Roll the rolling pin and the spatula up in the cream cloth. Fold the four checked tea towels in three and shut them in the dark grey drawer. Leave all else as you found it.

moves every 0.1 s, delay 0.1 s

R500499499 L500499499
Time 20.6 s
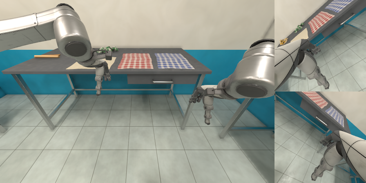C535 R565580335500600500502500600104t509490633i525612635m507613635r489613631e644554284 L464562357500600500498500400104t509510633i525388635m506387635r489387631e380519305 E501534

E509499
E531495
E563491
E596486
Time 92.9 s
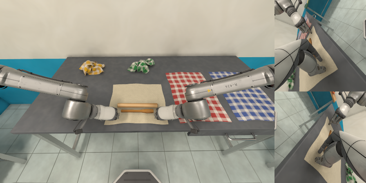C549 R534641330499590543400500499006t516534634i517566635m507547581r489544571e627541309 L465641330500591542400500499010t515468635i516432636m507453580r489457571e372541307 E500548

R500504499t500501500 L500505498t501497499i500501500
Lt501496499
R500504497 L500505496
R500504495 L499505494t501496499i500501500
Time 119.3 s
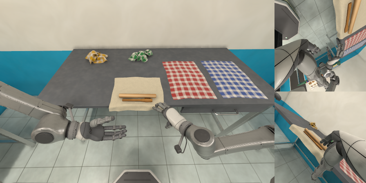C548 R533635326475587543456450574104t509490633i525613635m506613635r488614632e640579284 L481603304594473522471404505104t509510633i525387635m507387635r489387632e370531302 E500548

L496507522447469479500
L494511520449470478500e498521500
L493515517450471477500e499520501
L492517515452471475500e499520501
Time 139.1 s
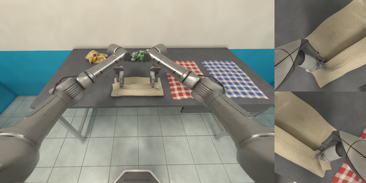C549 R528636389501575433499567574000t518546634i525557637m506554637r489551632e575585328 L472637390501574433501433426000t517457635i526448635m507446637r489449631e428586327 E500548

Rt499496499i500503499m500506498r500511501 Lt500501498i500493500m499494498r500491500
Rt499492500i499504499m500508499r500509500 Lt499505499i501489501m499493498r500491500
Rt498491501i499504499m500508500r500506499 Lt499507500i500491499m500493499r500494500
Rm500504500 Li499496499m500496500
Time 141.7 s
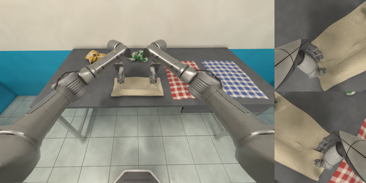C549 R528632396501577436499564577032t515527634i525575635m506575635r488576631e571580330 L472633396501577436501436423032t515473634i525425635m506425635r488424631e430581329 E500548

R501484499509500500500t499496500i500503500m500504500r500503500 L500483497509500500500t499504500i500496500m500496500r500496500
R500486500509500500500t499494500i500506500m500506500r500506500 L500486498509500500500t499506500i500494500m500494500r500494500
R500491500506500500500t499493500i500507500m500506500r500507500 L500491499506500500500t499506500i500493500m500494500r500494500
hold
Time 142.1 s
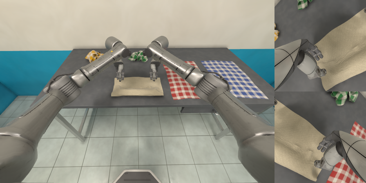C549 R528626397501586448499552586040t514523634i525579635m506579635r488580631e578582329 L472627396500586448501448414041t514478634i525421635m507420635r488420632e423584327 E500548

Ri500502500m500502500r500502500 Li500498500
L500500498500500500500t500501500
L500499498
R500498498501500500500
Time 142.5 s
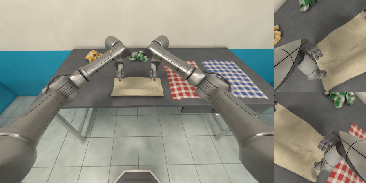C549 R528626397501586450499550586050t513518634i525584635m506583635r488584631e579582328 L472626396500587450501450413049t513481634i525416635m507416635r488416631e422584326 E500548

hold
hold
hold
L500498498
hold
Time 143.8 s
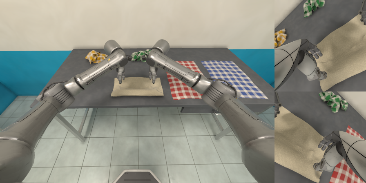C549 R526626392501594465499535594056t513515634i525587635m507587635r488588631e587588323 L474626391500594465501465406057t513485634i525413635m507412635r488412631e415591321 E500548

R493501480511500500500t499496500i500504500m500504500r500504500 L506500481511500500500t499505500i500496500m500496500r500495500
R494501481511500500500t500499500i500501500m500501500r500501500 L506500482511500500500t500501500i500499500m500499500r500499500
R496501484511500500500t499496500i500504500m500504500r500504500 L504501483511500500500t499504500i500496500m500496500r500496500
R498502486511500500500t499493499i500507500m500507500r500506500 L503502485510500500500t499506500i500494500m500494500r500494500
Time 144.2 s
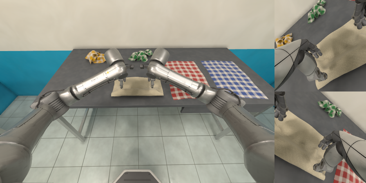C549 R523626385501598482499518598062t512512634i525590635m507590635r488591631e593594318 L476626384500598482501482402063t512489634i525410635m507409635r488409632e409597316 E500548

R499504488509500501500r500506500 L502504488509500500500
R500507490507500501500t499496500 L500507491507500500500
R500510492506500500500 L500510492506500500500
R499512493507500500500 L500512492507500500500
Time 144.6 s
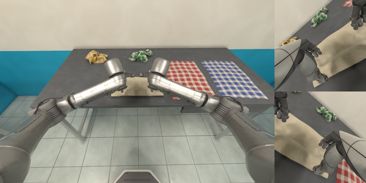C549 R523628380500600496499504600075t511506634i525596635m507597635r488597631e597600313 L477628380500600496501496400074t511494634i525404635m507404635r488403632e405603311 E500548

R500513493507500500500 L500513493507500500500
R500512494506500500500 L500512495506500500500
R501511496504500500500 L500512497504500500500
R500511498 L500511498
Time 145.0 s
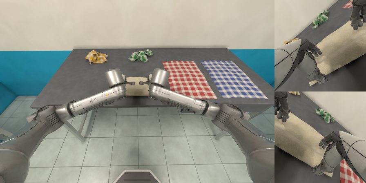C549 R522634378500600506499494600075t511505634i525597635m507597635r488597631e599605308 L477634378500600506501506400075t511495634i525404635m507404635r488403632e403608306 E500548

R500511499e501501499 L500510498
R500509499 L500509499
R500507499 L500508499
R500505499 L500506499
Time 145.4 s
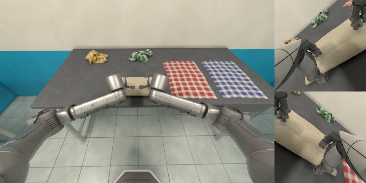C549 R523638378500600507499493600075t511505634i525597635m507597635r488597631e599606306 L477638378500600507501507400075t511495634i525404635m507404635r488403632e403610303 E500548

R500502499
L500500499
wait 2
R500499500t500503500i500497500m500497500r500498500 Lt500498500i500502500m500502500r500503500
Rm500499500r500495500 L500499500t500496500i500503500m500501500r500506500e499496503
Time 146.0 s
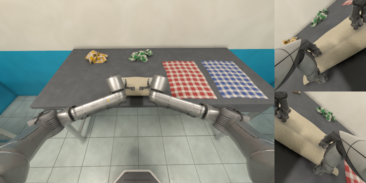C549 R522640378500600507499493600075t511505634i525597635m507597635r488597631e599607306 L477640378500600507501507400075t511495634i525404635m507404635r488403632e403611303 E500548

R500499500t500500499i500498500m500499500r500499500 Lt500499500i500502500m500501500r500501500
R500499501t500502500i500496500m500497500r500497500 L500499501t500498500i500504500m500504500r500502500
Rt501504500i500495500m500495500r500496500 Lt501496500i500505500m500505500r500504500
R500499500t501505500i500495500m500495500r500495500 Li500505500m500505500
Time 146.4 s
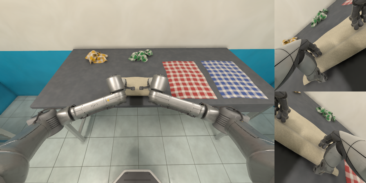C549 R523640379500600507499493600071t511507634i525593635m507595635r488594631e599607306 L477640378500600507501507400070t512492634i525407635m507406635r488406632e403610303 E500548

R500499500t501504500i500496500m500495500r500495500 L500499500t501496500i500505500m500505500r500505500
Rt501505500i500495500m500495500r500495500 L500499501t501496500i500505500m500505500r500505500
R500499500m500495500r500496500 Lt501496500i500504500m500505500r500505500
R500499501t501504500i500495500m500495500r500496500 L500499500t501496500i500504500m500505500r500505500
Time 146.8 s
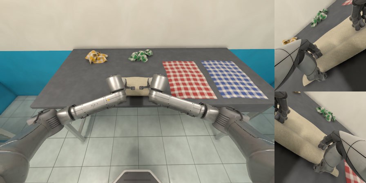C549 R523640379500600507499493600058t512513634i525587635m507588635r488587631e599607306 L477640379500600507501507400058t512487634i525414635m507413635r488413632e403610304 E500548

Rt501504500m500495500r500496500 L500499501t501496500i500504500m500504500
R500499500t501504500i500496500m500495500r500495500 Lt501496500i500504500m500505500r500504500
R500499501t501504500i500496500m500496500 Lt501496500i500504500m500504500r500504500
Rt501504500i500495500m500496500r500496500 L500499500t501496500i500504500m500504500r500504500
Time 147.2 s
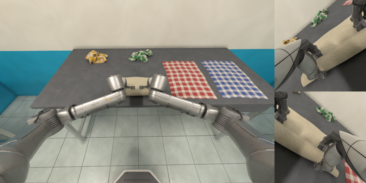C549 R522640380500600507499493600048t513517634i525582635m506581635r488582631e599607306 L477640379500600507501507400048t513482634i525419635m507418635r488418632e403609304 E500548

R500499500t501504500m500496500r500496500 L500499501t501496500i500504500m500504500r500504500
R500499500t501504500i500496500m500496500r500495500 Lt501496500i500504500m500504500r500504500
R500500501t501505500i500495500m500496500 L500499501t501495500i500504500m500504500r500504500
Lt501495500
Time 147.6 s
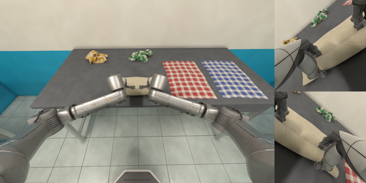C549 R522640380500600507499493600041t514520634i525578635m506577635r488577631e599607307 L477640380500600507501507400040t514479634i525423635m507423635r488423632e404609304 E500548

Rt500502500i500499500m500499500r500498500 Lt501494500
R500500499t501508499i499496499m500498499r500495500 Lt500497500m500501500r500503499
Rt501512498i499493499m500496499 Lt501492498i500504499m500503499r500506499
Rt501514498i499493499 Lt501487498i499507499m500504499r500507500
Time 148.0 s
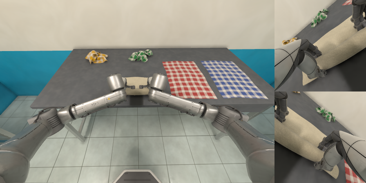C549 R522640381500600507499493600040t513519634i525576636m507575636r488574632e599607307 L477640380500600507501507400038t514479635i525425636m507425636r488425632e404609304 E500548

Rt501514498i500494499 Lt501485497i499508498m500504499
Rt501515498m500496499r500495499 Lt501485497r500503499
Rt501515498i500494499 Lt501485497r500505498
Rt501515498m500496499 Lt501485498
R500499499499500500500t501516498i499493499r500497499 Lt501485498r500503499
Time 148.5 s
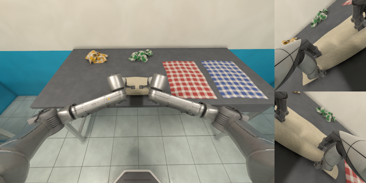C549 R522640381500600507499493600038t513520634i525574635m507574635r488573632e599607307 L477640380500600507501507400037t514479634i525426635m507426635r488426632e404609304 E500548

R500498500496500500500t502516497m500496499 L499498500496500500500t501485498
R500497501493500500500t502516497m500495499 L499496501492500500500t501485497
R501496502491500500500t502517497 L500496502491499500500t501485497
R500495501490500500500t502516497 L500495501491500500500t501485498m500504499
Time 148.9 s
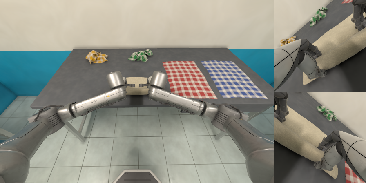C549 R522640381500600502499498600037t513520635i525573636m507574635r488573632e598605308 L477640380500600501501501400037t514479634i525426635m507426635r488426632e404608306 E500548

R500494501490500499500t502517497 L500493501491500500500t501485498
R500494501490500499500t502516497 L500493501491500500500t501485498
R500494502489500500500t502516497i500493498 L500494502490500500500t501485497
R500494503488500500500t502516497 L500495503489500500500t501485497
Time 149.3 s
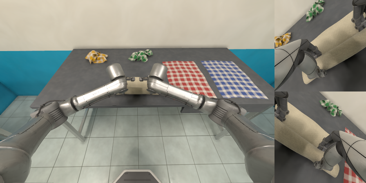C549 R522638381501599487498513599037t514521635i525573636m507574636r488573632e595601312 L477638381500599487501487401037t514479635i525426635m507426636r488426632e407604310 E500548

R500494505488501500500t501516497 L500494504488500500500t501485497
R500494505488501500500t501515497 L500494504487500500500t501485497
R500494505488500500500t501515497 L500494506488500500500t501485497
R500495506488500499500t501515497 L500495506488500500500t501485497
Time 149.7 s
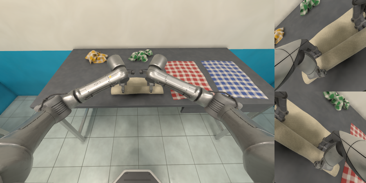C549 R522636382500595469499531595036t514521634i525573635m507574636r488573632e591597317 L477636381500595469501469405037t514479634i525426635m507426635r488426632e411599315 E500548

R500497506487500499500t501515497 L499497505488499500500t501485498
R499497506488500500500t501515497 L499497506488499500500t501485498
R500498506489500500500t501515497 L500498506489500500500t501485498
R500499506490500500500t501515498 L500499507490500500500t501485497
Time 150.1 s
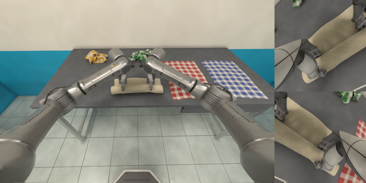C549 R522635384501587451499549587036t514521634i525573635m507574636r488573632e584591323 L477635384501587451501451413036t514478635i525426635m507426635r488426632e418594321 E500548

R500500507490500500500t501515498 L500500507490500500500t501485497i500508499m500505499
R500501508490500500500t501515498 L500501508490500500500t501485497
R500502508490500500500t501515497 L500502508490500500500t501485497
R500501507490500499500t501515497 L500502507491500500500t502484497i499508498
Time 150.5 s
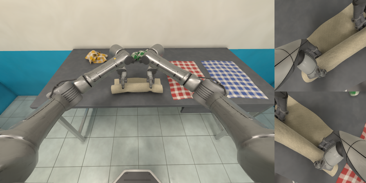C549 R522635387501578438499562578036t514521634i525574635m507574636r488573632e576586327 L477635387501578438501438422036t514478635i525427636m507426636r488426632e425589325 E500548

R500501505490500499500t501515497 L500501506491500500500t502484497
R500500504491500500500t501515497 L500500504491500500500t502484497
Rt501515497 L500499501495500500500t502484497
R500499499t501515497 L500499499t502484497
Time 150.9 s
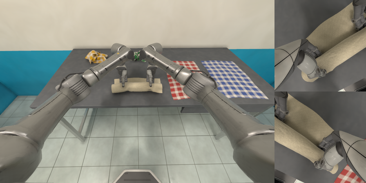C549 R522636390501568426499574568036t514521634i525574635m507574636r488573632e564580331 L477636389501568426501426432035t514478635i525427636m507427636r488426632e436582329 E500548

Rt501515497 Lt502484497
Rt501515497 Lt502484497
Rt501515497 Lt502484497
Rt501515497 Lt502484497
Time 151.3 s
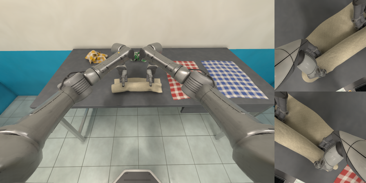C549 R522636390501567426499574567036t514521634i525574635m507574636r488573632e563579331 L477636389501567426501426433035t514478635i525427636m507427636r488426632e437582330 E500548

R500498498t501515498 Lt502484497
R500498497t501515498 Lt502484497
R500498497t501515497 Lt502484497
Rt501515497 Lt502484497
Rt501515497 Lt502484497
Rt501515497 Lt502484497
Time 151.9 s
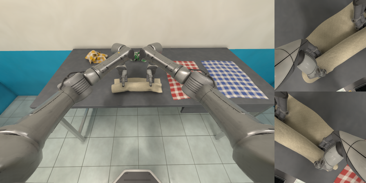C549 R522636390501567426499574567036t514521634i525574635m507574636r488573632e564580331 L477636389501567426501426433035t514478635i525427636m507427636r488426632e436582330 E500548

R500498498501500500500t501514498r500498499 Lt502484497
R500497498503500500500t501510499i499497499m499498499r500500499 Lt502484497
R500497499505500500500t500503500i499503500m499504500r500505500 Lt502484497
R500497499505500500500t500500499i500506500m500506500r500507500 Lt502484497
R500496500505500500500t500501500i500504500 Lt501484497
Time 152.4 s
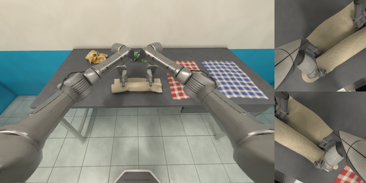C549 R522635390501570429499571570037t514522634i525576636m506576636r488575631e566581330 L477636389501567426501426433035t514478635i525427635m507427636r488426632e436582330 E500548

R500496500506500500500t499497500i500506500m500505500r500506500 Lt501485497
R500496500506500500500t500498500i500502500m500502500r500502500 Lt501485497
R501497499505500500500t499495500i500504500m500504500r500504500 Lt501485497
R501497499505500500500t500498500i500501500m500501500r500501500 Lt501485497
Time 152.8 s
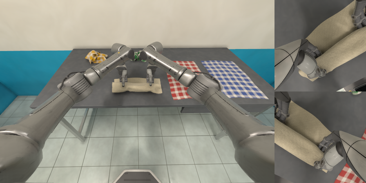C549 R522634391501576435499565576045t514521634i525582636m506582636r488582631e571583329 L477636389501567426501426433034t514477635i525427636m507427636r488426632e437582330 E500548

R500497499506500500500t499496500i500504500m500504500r500504500e507500499 Lt501485497
R499498498508500500500t500498500i500502500m500502500r500502500 Lt501485497
R500499497511500500500t499495500i500504500m500505500r500505500 Lt501485497
R500500495514500501500t500498500i500501500m500501500r500502500 Lt501485497
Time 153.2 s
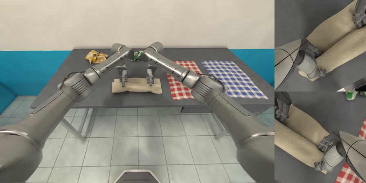C549 R522634391502582443499557582052t513517634i525585636m507585636r488586631e576584328 L477636389501567426501426433034t514477635i525427636m507427636r488426632e437582330 E500548

R501500494515500501500t499496500i500504500m500504500r500504500 Lt501485497
R501501493515500500500t500498500i500502500m500502500r500502500 Lt501485497
R500502493514500500500t499495500i500505500m500505500r500505500 Lt501485497
R500503493514500500500t500498500i500502500m500502500r501502500 Lt501485497
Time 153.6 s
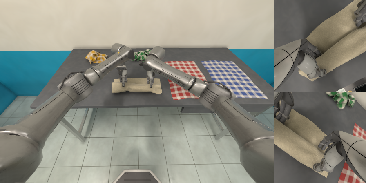C549 R522635391501593462499538593060t512513634i525589636m507589636r488590631e585590323 L477636389501567426501426433034t514477635i525427636m507427636r488426632e436582330 E500548

R500503493515500501500t499496500i500504500m500504500r501504500 Lt501485497
R499502493516500501500t499497500i500504500m500503500r500503500 Lt501485497
R500502494516500500500i500503500 Lt501485497
R500503495516500500500 Lt501485497
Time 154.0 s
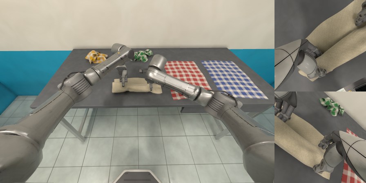C549 R522636389500599484499516599068t512509634i525593636m507593636r489594632e592597317 L477636389501567426501426433034t514477635i525427636m507427636r488426632e437582330 E500548

R500505495516500500500 Lt501485497
R500504495517500500500e510514485 Lt501485497
R500503495517500500500 Lt501485497
R500502496513500500500 Lt501485497
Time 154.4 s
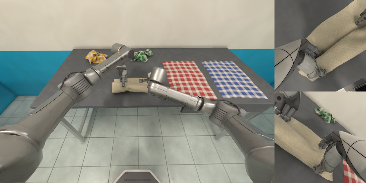C549 R522638388500600509499491600070t512508634i525594636m507594636r488595631e596603310 L477636390501567426501426433034t514477635i525427636m507427636r488426632e437582330 E500548

R500501498506500500500 Lt501485497
Lt501485497
Lt501485497
Lt501485497
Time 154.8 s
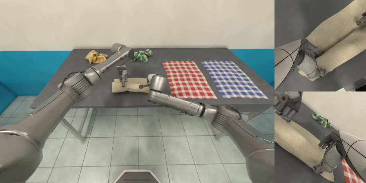C549 R522638388500598521498479598070t512508634i525594636m507594636r488595631e598607307 L477636390501567426501426433034t514477635i525427636m507427636r488426632e437582330 E500548

Lt501485497
Ri500499500m500498500r500498500 Lt501485497
Rt500501500i500499500m500499500r500496500 Lt501485497
Rt500505500i500497500m500498500r500495500 Lt501485497
Rt500502500i500498500r500499500 Lt501485497
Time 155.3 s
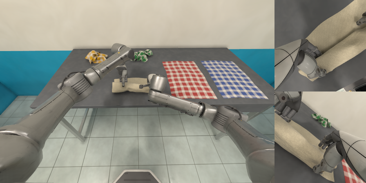C549 R522638388500598521498479598069t512508634i525594636m507593636r489592631e598607307 L477636390501567426501426433034t514477635i525427636m507427636r488426632e437582330 E500548

Rt500502500m500498500r500499500 Lt501485497
Rt500499500m500500499r500502500 Lt501485497
Rt500500499i500499500m500498500r500499500 Lt501485497
R499500499m500499500r500498500 Lt501485497
Rt500505500i500497500m500498500r500495500 Lt501485497
Rt500502501i500499500r500499500 Lt501485497
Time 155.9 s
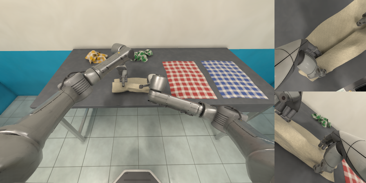C549 R522638388500598520498480598064t512511634i525591636m507590636r489590631e598607307 L477636390501567426501426433034t514477635i525427636m507427636r488426632e437582330 E500548

Rt500503500i500499500r500499500 Lt501485497
Rt500507500i500497500m500497500r500497500 Lt501485497
Rt500502500r500499500 Lt501485497
Rt500503500r500497500 Lt501485497
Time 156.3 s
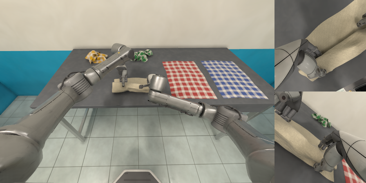C549 R522639388500598520498480598056t513516634i525588636m507588635r489587632e598607307 L477636390501567426501426433034t514477635i525427636m507427636r488426632e437582330 E500548

R500499499t500501500m500499500 Lt501485497
Rt500500499 Lt501485497
Rt500505500i500497500m500498500r500496500 Lt501485497
Rt500501500i500499500r500500499 Lt501485497
Rt500502500i500499500m500499500r500499500 Lt501485497
R500500499t500506499i500496499m500497499r500497500 Lt501485497
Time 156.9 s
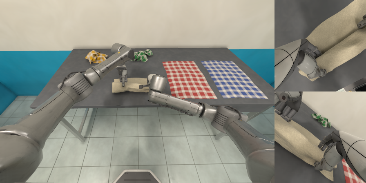C549 R522639388500598520498480598051t513518634i525585636m507585635r489583631e598607307 L477636390501567426501426433034t514477635i525427636m507427636r488426632e437582330 E500548

Rt500502500i500497500m500497500r500499500 Lt501485497
Rt500502500m500499500r500497500 Lt501485497
Rt500506499i500497500m500498500r500497500 Lt501485497
Rt501511498i500494499m500497499 Lt501485497
Rt501510498i500494499m500496499r500497500 Lt501485497
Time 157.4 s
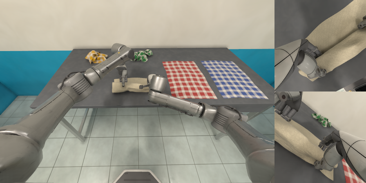C549 R522639388500598520498480598044t514522634i525582635m506583635r489580631e598607306 L477636390501567426501426433034t514477634i525427636m507427636r488426632e437582330 E500548

Rt500508499i500495499m500496500r500497500 Lt501485497
Rt500505500i500496500m500497500r500497500 Lt501485497
Rt500505500m500497500 Lt501485497
Rt500506499i499495500m500497500r500497500 Lt501485497
